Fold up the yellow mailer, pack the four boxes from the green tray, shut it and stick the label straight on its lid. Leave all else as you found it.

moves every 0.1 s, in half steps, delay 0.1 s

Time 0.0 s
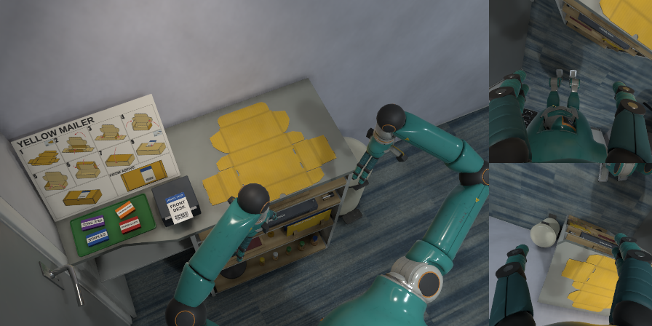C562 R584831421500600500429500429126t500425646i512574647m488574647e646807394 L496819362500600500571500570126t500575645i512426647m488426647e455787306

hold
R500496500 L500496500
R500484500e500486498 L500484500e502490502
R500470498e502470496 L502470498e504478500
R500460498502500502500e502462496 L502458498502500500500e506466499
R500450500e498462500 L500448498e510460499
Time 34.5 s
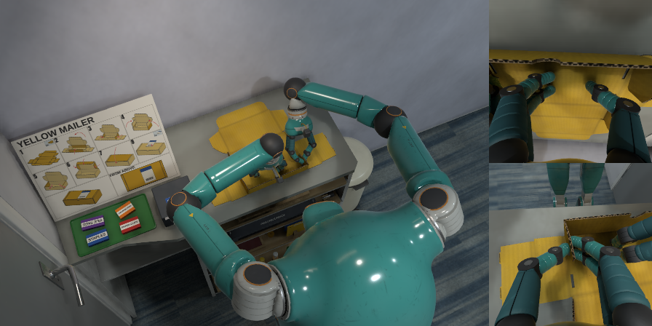C562 R536860444507582443404489473000t500491644i512506645m488508647e594806439 L507864433496598517407502464045t500531645i512469646m488469646e449808380

Rt500497500i500503500m500502499
Rt500496500i500504500m500503500
R501502504t500487501i500514501m500513501
Rt500487501i500516501m500515500 Li500480504
Rt500490501m500512500
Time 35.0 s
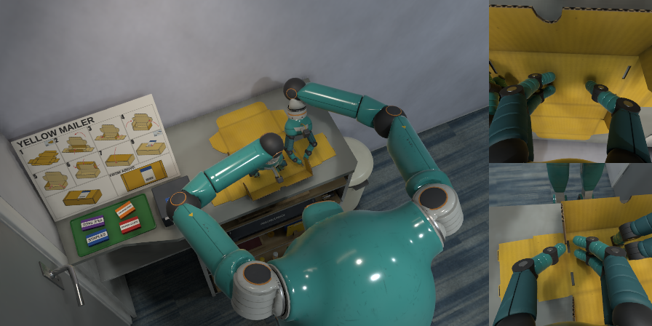C562 R536861444507583444404490473022t500479645i512518646m488518647e595806439 L507864433496598517407502464045t500531645i512470646m488469646e449808380

Rt500495500
Ri500503500
R500502502
Rm500501500
hold
R499498506
R492488523502500500500
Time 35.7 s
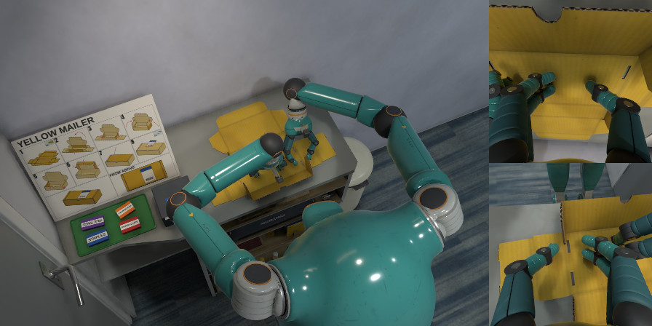C562 R536861445507583444404490473034t500474645i512525646m488525646e594806439 L507864433496598517407502464045t500531645i512470646m488469646e449808380

R484480542504500501500t500503500i500496500m500496500
R483478552508500501500t500504500 Li500479503
R482482554513500504500i500496500m500496500
R483492550521500508500t500506499i500495499m500495499
R484502542527500511500t500501500i500499500m500499500e511482508
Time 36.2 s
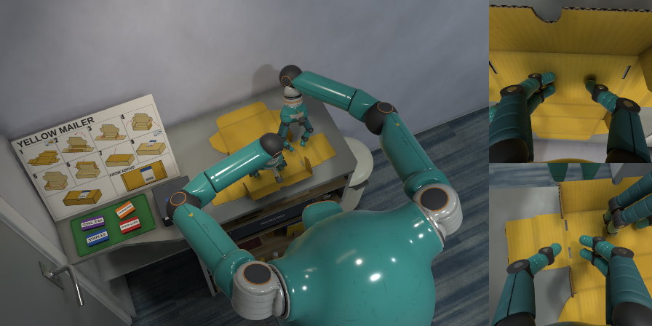C562 R531856457504588453405489472025t500479645i512520646m488520646e587800439 L507864433496598517407502464045t500531645i512469646m488469646e449808380

R487508538528500511500t500506498i500495499m500495499e525486508
R489510537528500511500t500499501i500501501m500501501
R488512534528500511500
R490510531527500509500
R495508517515500505500i500501500m500501500
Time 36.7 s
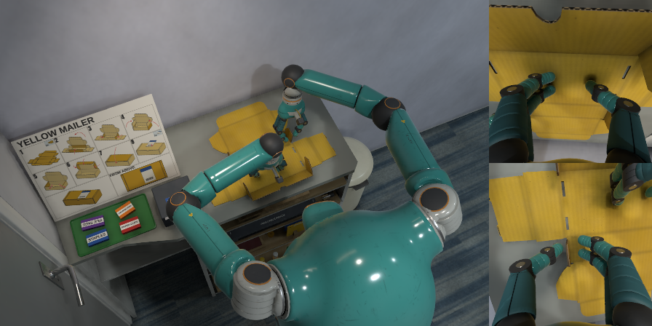C562 R528858466496597478406489468023t500480645i512520647m488520647e593798441 L507864433496598517407502464045t500531645i512469646m488469646e448808380

R499504508506500503500
hold
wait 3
R502504502
R502506502
hold
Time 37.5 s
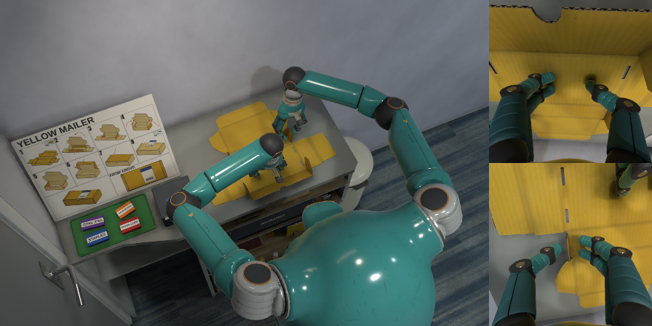C562 R528859467494598480406488468024t500479646i512520647m488520647e594798441 L507864433496598517407502464045t500531645i512469646m488469646e448808380

hold
hold
R495502505502498500500t500505500i500495500m500495500 Li500479503
R493502507506494503500
Rt500505500i500495500m500495500
Rt500505500i500495500m500495500
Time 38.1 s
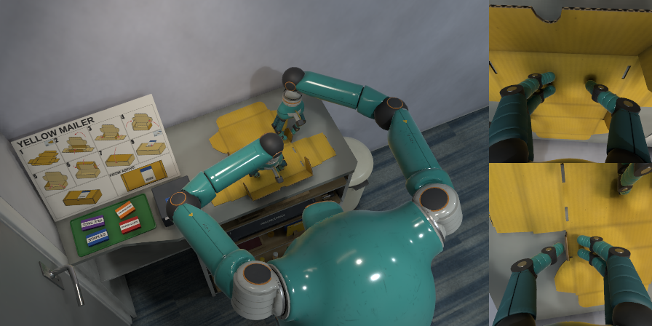C562 R527859468494598483407488465016t500483646i512516647m488516647e594798441 L507864433496598517407502464045t500531645i512469646m488469646e448808380

Rt500505500i500495500m500495500
R500502502502500500500t500505500i500495500m500495500
R502500498513500504500t500505500i500495500m500495500
R506498491527500511500t500506500i500495500m500495500
R508496487532500514500t500506500i500495500m500495500
